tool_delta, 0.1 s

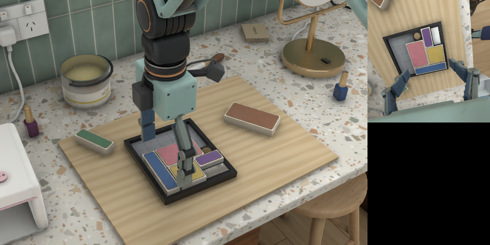R -19 624 650, 0 100 0, 51 0 -86, 118. Camera 682, 1 64 77, 100 -2 0

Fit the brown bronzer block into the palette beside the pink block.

R544491497500500487500
